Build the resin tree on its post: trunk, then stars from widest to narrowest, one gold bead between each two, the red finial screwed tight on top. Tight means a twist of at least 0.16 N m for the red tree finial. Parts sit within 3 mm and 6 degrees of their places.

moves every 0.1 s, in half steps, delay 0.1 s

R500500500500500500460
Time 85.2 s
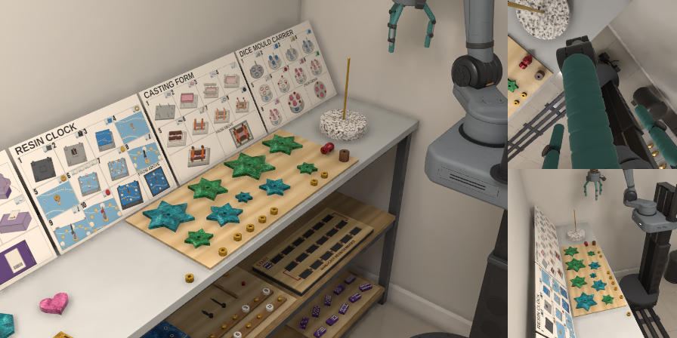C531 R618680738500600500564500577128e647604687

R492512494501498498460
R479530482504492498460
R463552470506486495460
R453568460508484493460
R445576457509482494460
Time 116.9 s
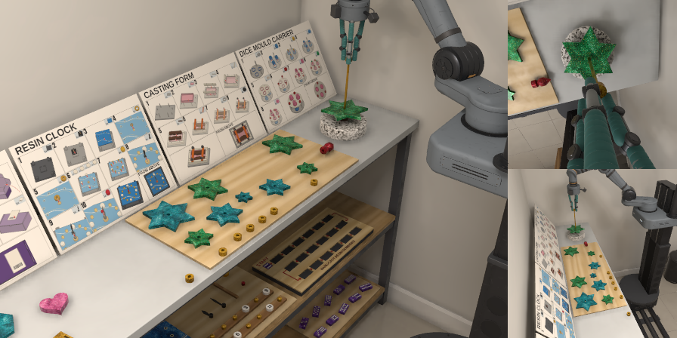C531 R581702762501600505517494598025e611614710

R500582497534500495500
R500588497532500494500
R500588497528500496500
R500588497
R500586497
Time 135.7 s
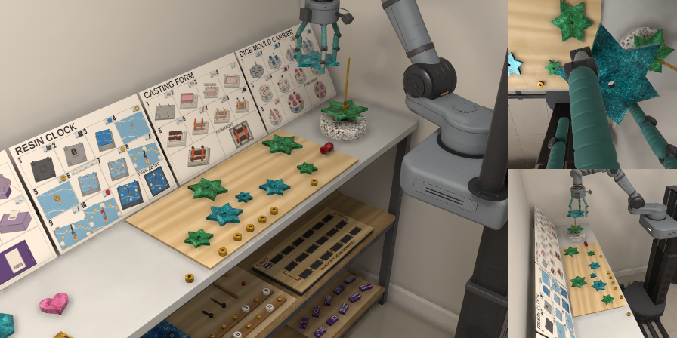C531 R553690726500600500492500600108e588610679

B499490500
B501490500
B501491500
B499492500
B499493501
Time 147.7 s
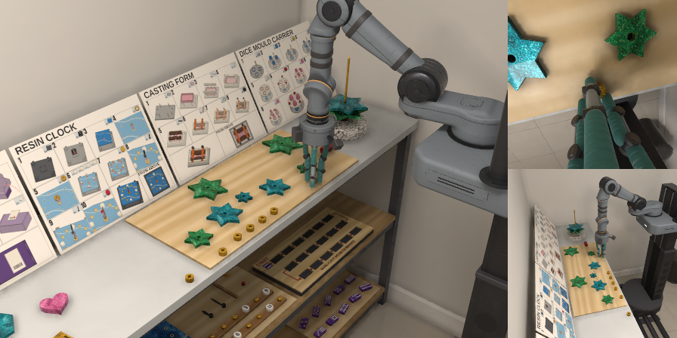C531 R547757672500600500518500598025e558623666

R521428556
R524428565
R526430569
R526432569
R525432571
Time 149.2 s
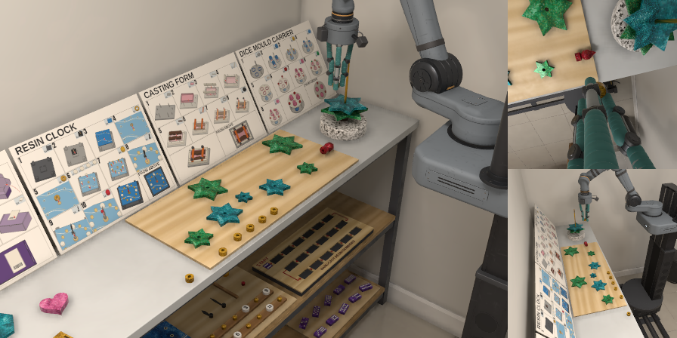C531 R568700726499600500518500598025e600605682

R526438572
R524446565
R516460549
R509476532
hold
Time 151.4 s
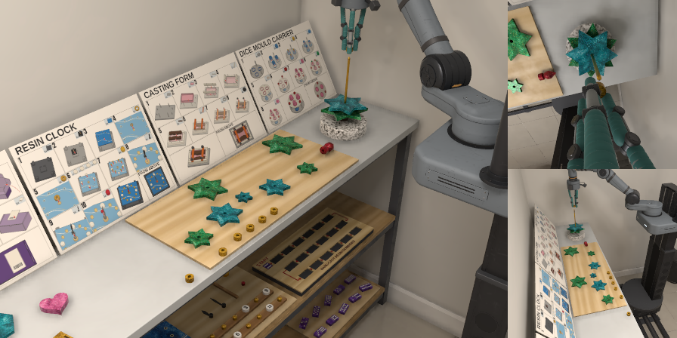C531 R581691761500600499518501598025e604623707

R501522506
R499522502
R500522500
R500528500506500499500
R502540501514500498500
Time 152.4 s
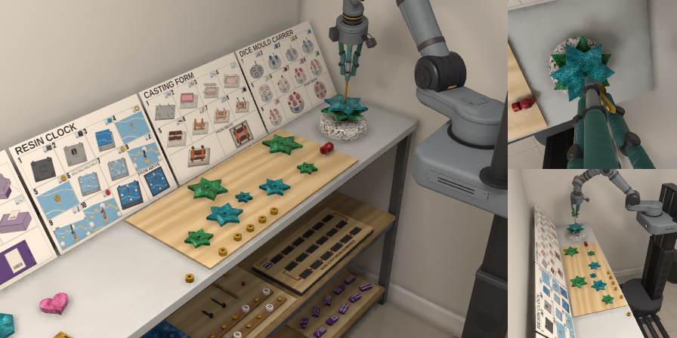C531 R581717762505596527518473595025e599615697

R500580500
R500570500501500498500
R500554500
R500534500
R500520500
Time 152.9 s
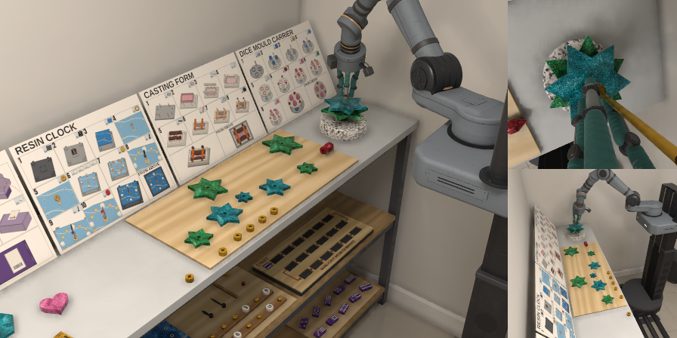C531 R581734762506595530517469594025e595622701

hold
R500502500
hold
hold
R502496501500500500540
R502494501500500500540
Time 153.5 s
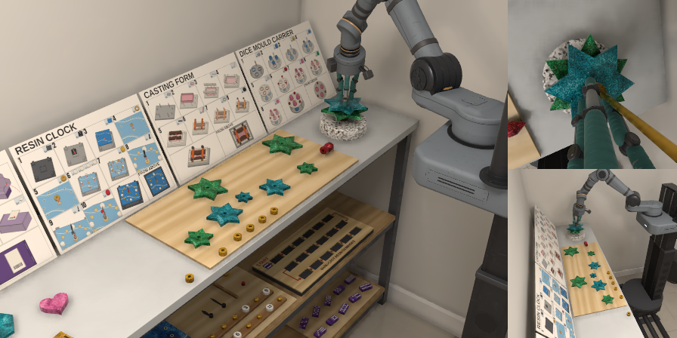C531 R581735762506595530517469594026e595622702

R500492500500500500540
R498490499500500500540
R500486500500500500540
R500482500500500500540
R500474500500500500540
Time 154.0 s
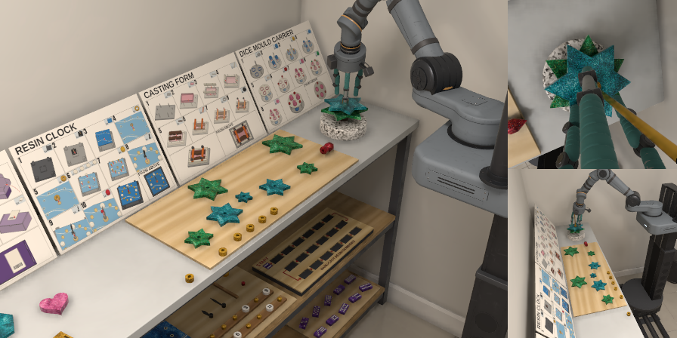C531 R581731762506595530517469594066e596620700

R500468497500500500540
R496470475500500500536
R490478450
R473492433497504500500
R455508427494510501500
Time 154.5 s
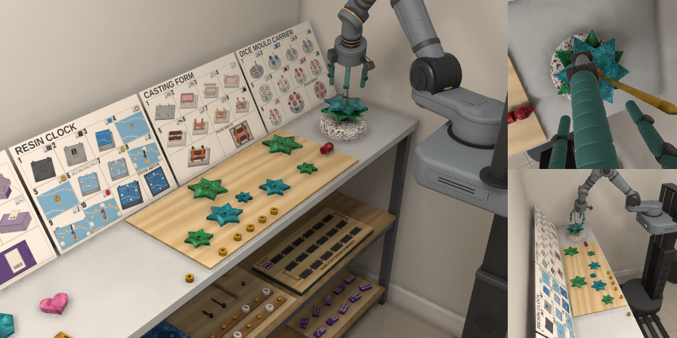C531 R579725752505595530518470594111e595614692

R433522440489518502500
R418530456486522502500
R410534463485522504500
R407534464486522505500
R409532465488524506500
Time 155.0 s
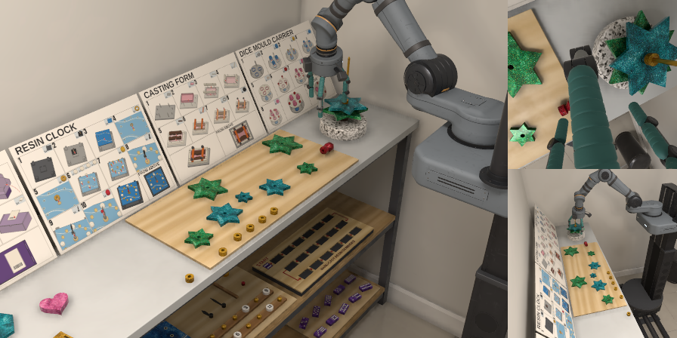C531 R557733740507598518537481591111e579622691

R407532464487522508500
R409534468487522508500
R408534469488522509500
R411532469488522509500
R417528471490520510500
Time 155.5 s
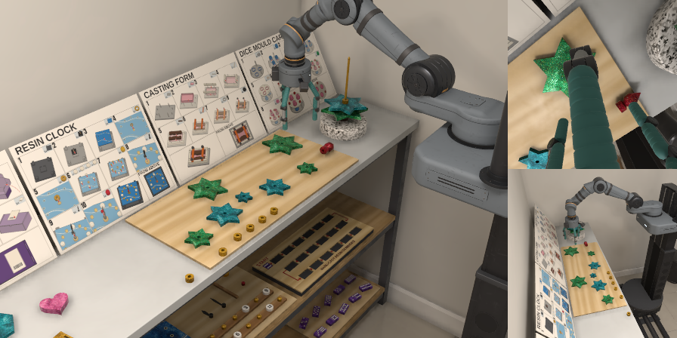C531 R532742730504600504557494582111e565638691

R436522479494514508500
R457514488495510506500
R479506494
R494502501
hold
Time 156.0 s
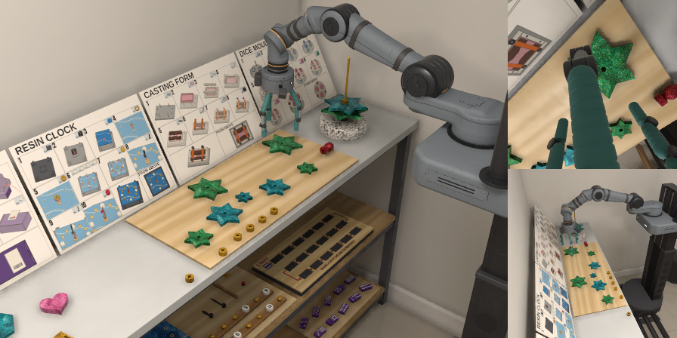C531 R522745727500600500564500577111e561646690

hold
R503520500
R504542498
R504558498500502500500
R500560500
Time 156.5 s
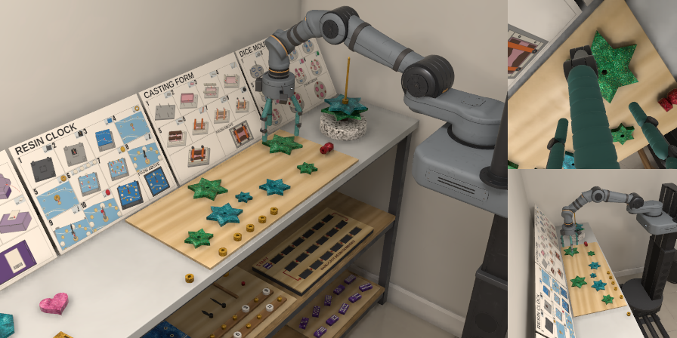C531 R522753726500600500564500577111e560650691

R500550500
R500536500
R499522502
R499514502
R500508500
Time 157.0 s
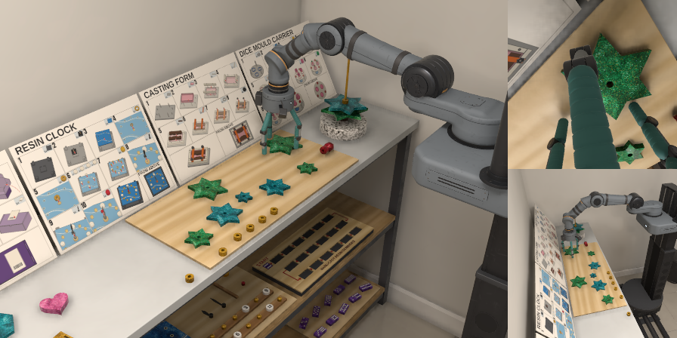C531 R522762726500600500564500577111e559657692

R500504500
hold
hold
R500500500500500500483
R500500500500502500500
hold
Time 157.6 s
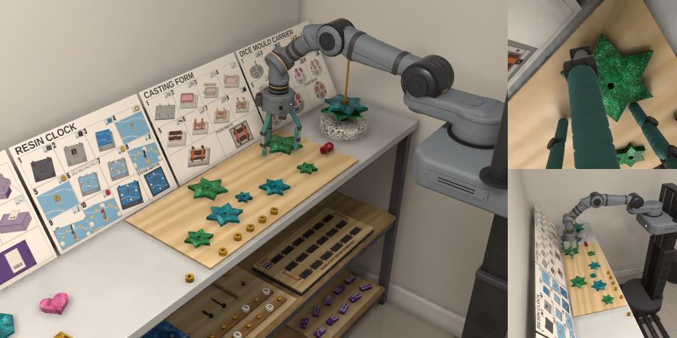C531 R522763726500600500565500576107e559658692

hold
hold
R500496500
R502474501
R506448502500496500506
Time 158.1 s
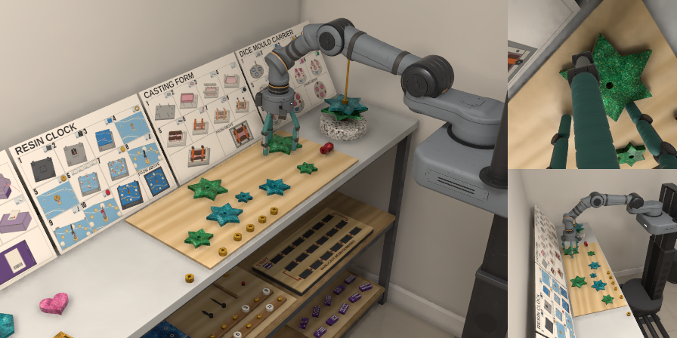C531 R522761727500600500565500576098e559656692

R518422509500492500500
R531406515500490500500
R537400520498490499500
R541400523500490497500
R541402523500490497500
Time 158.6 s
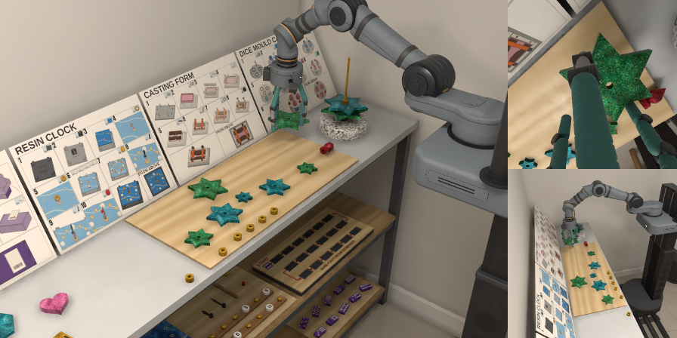C531 R530736731499600501558500582098e568636692

R541404523500490497500
R541402523498490499500
R542402524498490499500
R542402524498490499500
R541402525500488497500
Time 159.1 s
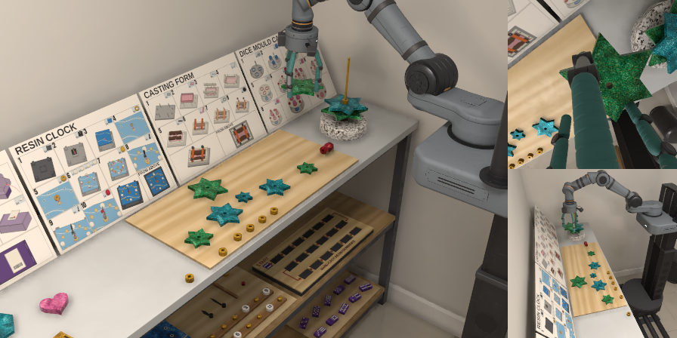C531 R541710737499600501550500587098e579624692

R541404525500488497500
R539412524498490499500
R531432518498494499500
R522454511498496499500
R509478504
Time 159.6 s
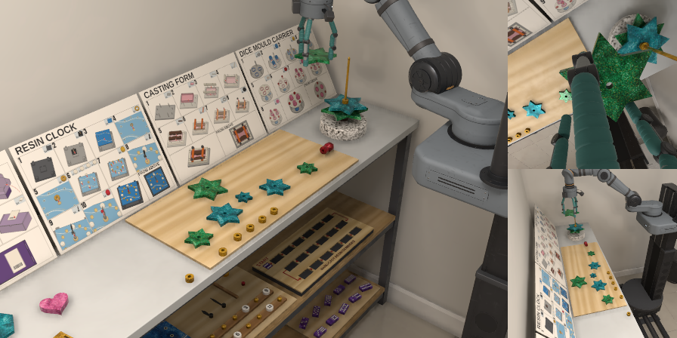C531 R550689742499600500543500590098e585621695

R502494501
hold
hold
hold
R524500515
R550502530
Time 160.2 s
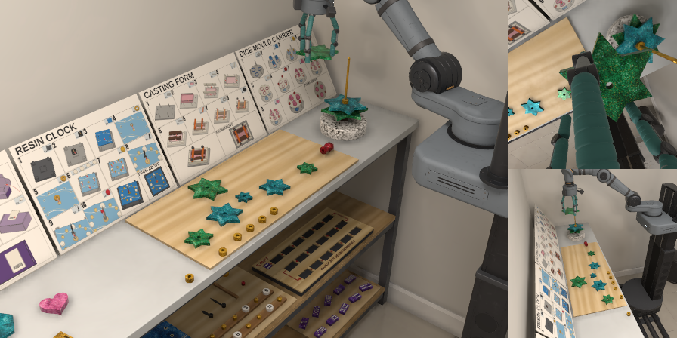C531 R551688742500600500543500590098e586622695

R573504542
R583506546
R584510548
R577514544
R561516535
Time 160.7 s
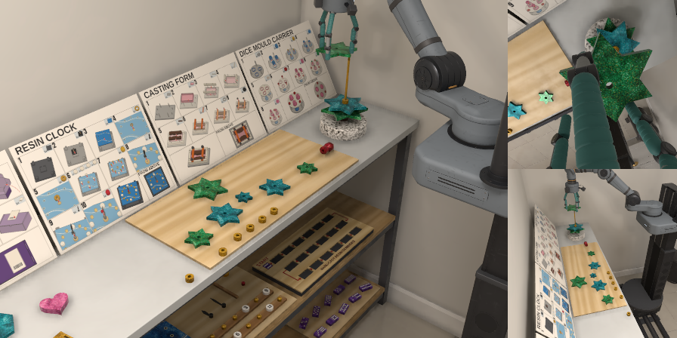C531 R571690754500600500543501590098e599620702

R542520524
R520522510
R505522504503500500500
R498522499
R498522499
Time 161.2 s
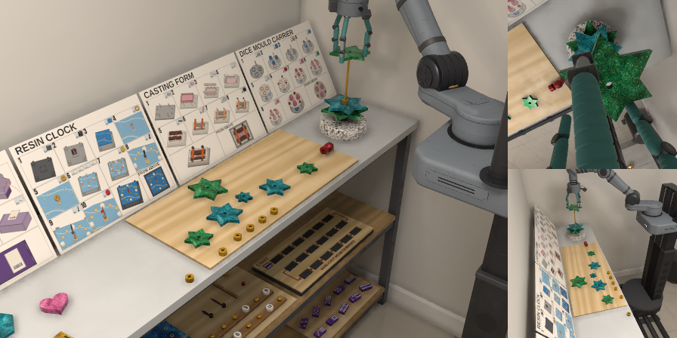C531 R579696758500600500543500590098e602620703

R500526500504500498500
R500536500507500498500
R500554500512500494500
R501570498516500492500
R501580498519500492500
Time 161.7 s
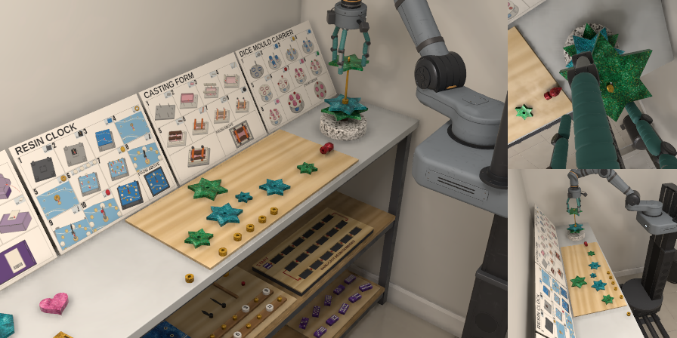C531 R579708758503600507543492590098e599619700

R500582500519500492500
R500580500514500495500
R500576500507500498500
R500564500
R501550498
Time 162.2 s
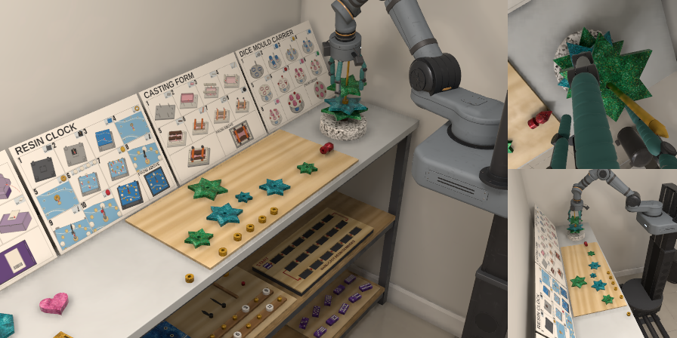C531 R579730758509598518542480589098e593624701

R501530498
R501518498
hold
R500502500
hold
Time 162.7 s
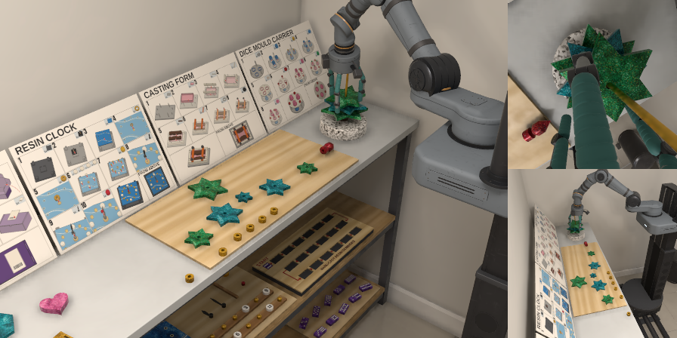C531 R579736758509598518542480589098e592626703

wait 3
R501498498
hold
R501498498
hold
hold
R501498498500500500512
hold
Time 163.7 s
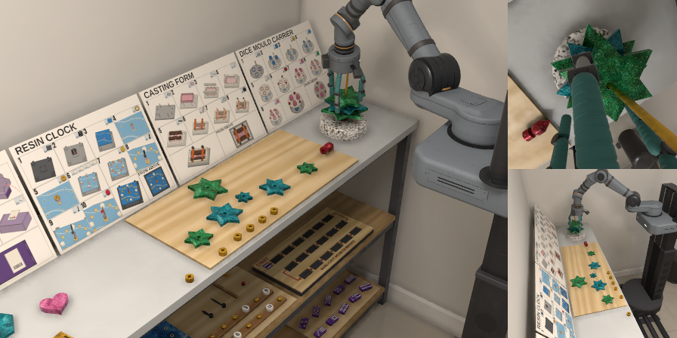C531 R579736758508598518542480589098e592626703

hold
hold
hold
hold
R500490500
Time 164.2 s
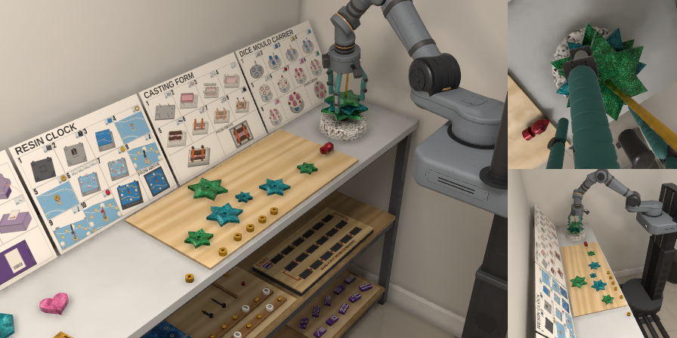C531 R579736758508598518542480589110e592626703

R500474500
R495468486
R482472464
R469484437
R460494416498496499500
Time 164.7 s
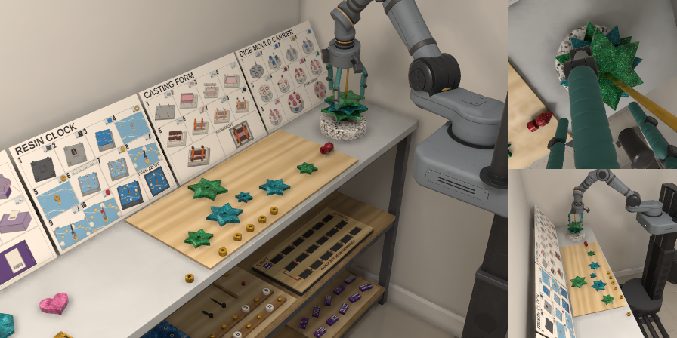C531 R576730753508598518542480589110e591620696

R455502407497494500500
R453508405496492502500
R453512405494490501500
R455514407494488501500
R453514405493490502500
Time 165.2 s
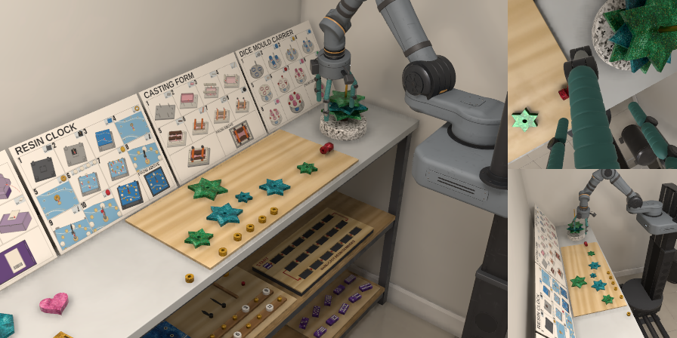C531 R564731728506598517535482592110e582614682

R452512404493490502500
R453512405494490501500
R453512405494488501500
R453512405493488500500
R455512407494490501500
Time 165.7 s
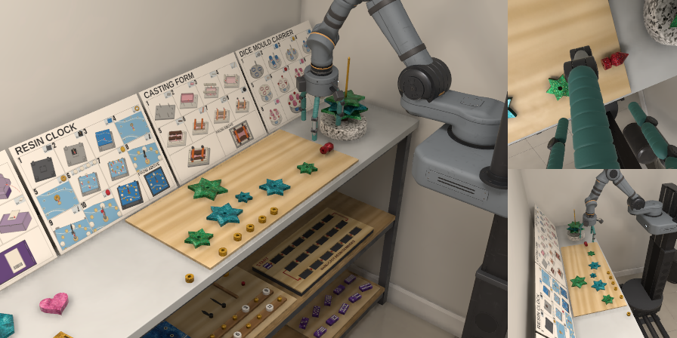C531 R550735702503599513526487596110e572613669

R455514407493490502500
R452512407493490502500
R454512408494490501500
R455514407494490501500
R455514407494488501500
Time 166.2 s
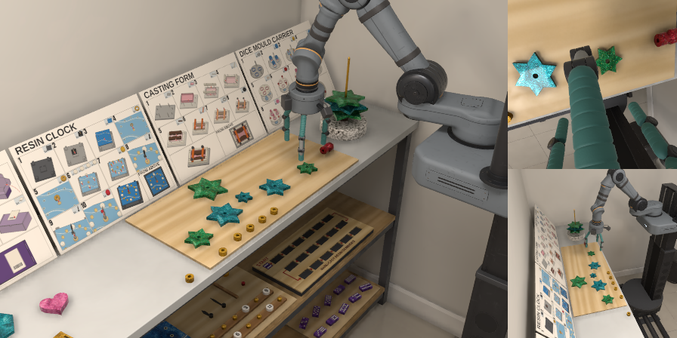C531 R537738677501600508517492598110e562614654

R452512407494488501500
R452512407494490501500
R454512408494490501500
R455512409493490502500
R456512412493490502500
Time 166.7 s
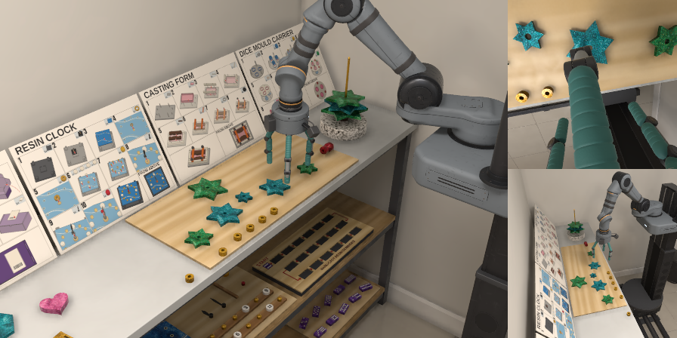C531 R524742651501600504507496600110e553618639

R460510426494490501500
R472508444496492499500
R484504468
hold
R498500499
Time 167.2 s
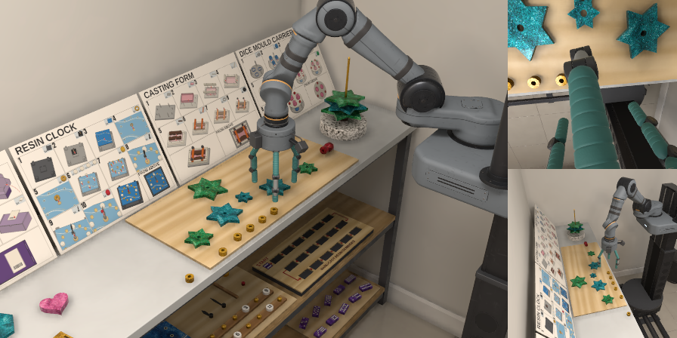C531 R516744636501600501501499600110e549621631

R499500502499500502500
hold
hold
hold
R503508500500500500460
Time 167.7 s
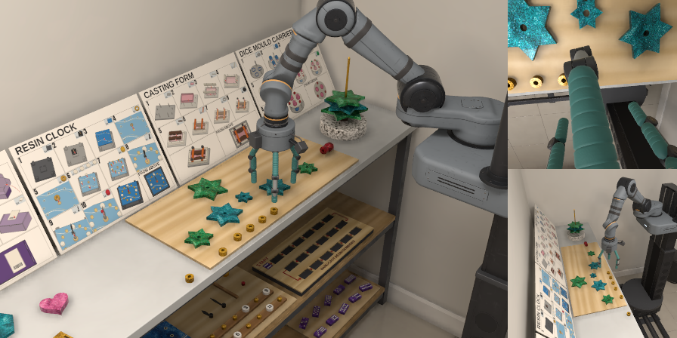C531 R516744636500600500500500600110e549621632

R503520500500500500460
R503530500500500500460
R501536498500500500460
R501538498500500500460
R500538500500500500460
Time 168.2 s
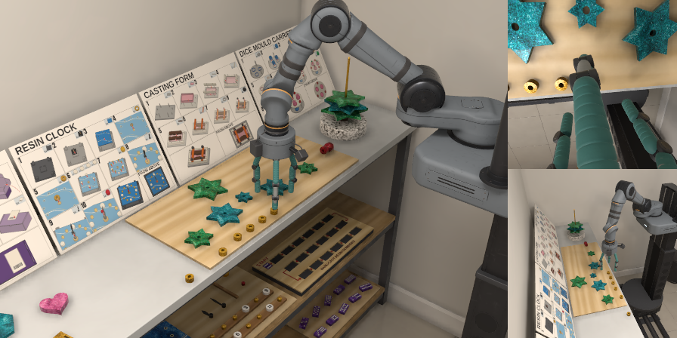C531 R517752636500600500500500600082e545626632

R500532500500500500460
R500526500500500500460
R500522500
R500518500
R500514500
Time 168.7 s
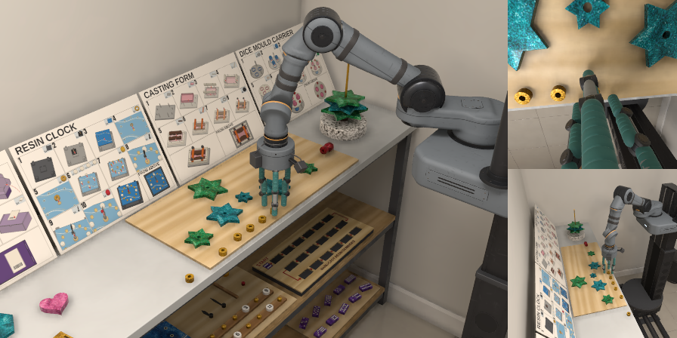C531 R516759636501600500500500600037e542632632

R500510500
R500508500
R500508500
hold
hold
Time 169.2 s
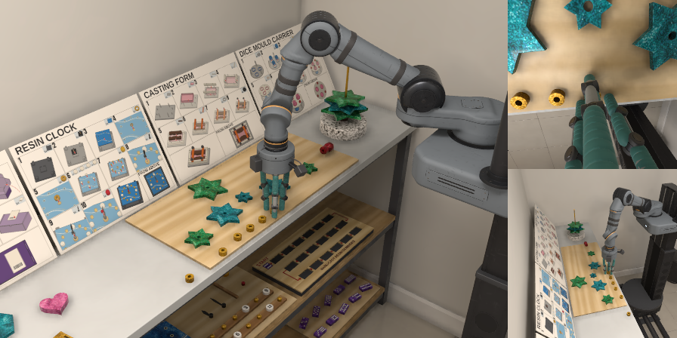C531 R517761636501600500500500600033e541634632

hold
R500500500500500500484
hold
hold
hold
hold
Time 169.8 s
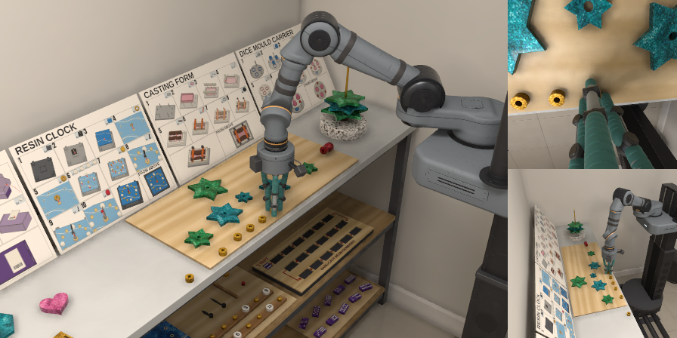C531 R516761636500600500500500600020e541634632

hold
R502496501500500500496
R504476505
R506456515
R519444539500502500500
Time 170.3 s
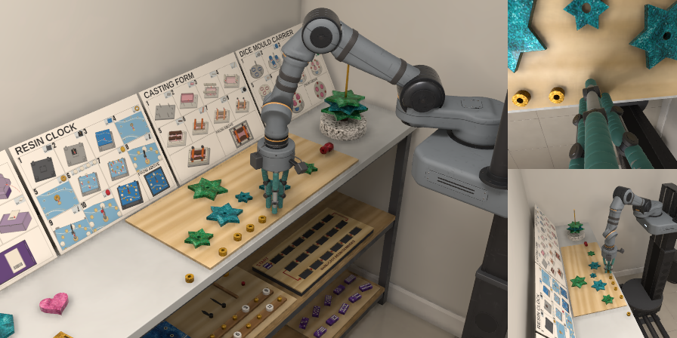C531 R517756637500600500500500600020e543629633

R532440564
R539442579500504500500e549450549
R542446581e550456547
R542446581501504498500
R541446583500504497500
